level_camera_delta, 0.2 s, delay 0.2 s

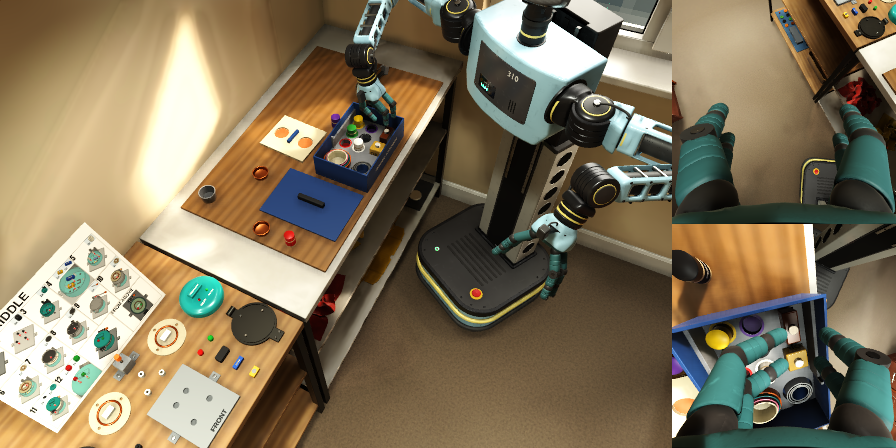R 44 1197 1245, 22 97 -8, 75 -22 -62, 32, tips 19 -4 129, 19 44 131, -19 43 131, -19 -3 127. L 320 1004 563, -50 79 -36, -59 0 81, 112, tips 19 66 131, 19 -66 131, -19 -66 131, -19 66 131. Base. Camera 1316, -6 82 57, 100 7 0

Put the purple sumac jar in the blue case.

R471484513516536489501t500500500i500500500m500500500r500500500 L500500500 B500500500
